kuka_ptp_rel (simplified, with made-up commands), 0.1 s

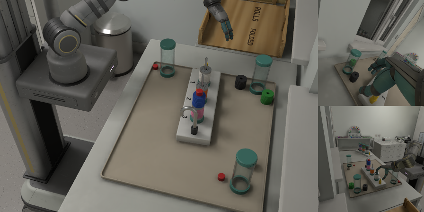R joints -49 55 -18 48 -38 79 118, 584 252 171, 36 -8 -93, 37 -90 22, 46, tips 13 10 105, 20 68 105, 5 69 105. Torso joints 475. Base. Camera 680 -951 969, -20 68 -70, 96 28 0

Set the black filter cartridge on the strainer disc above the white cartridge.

PTP_REL {A1 3.49, A2 0.60, A3 1.32, A4 0.68, A5 1.09, A6 -4.68, A7 -3.87}
GRIP(46.6)
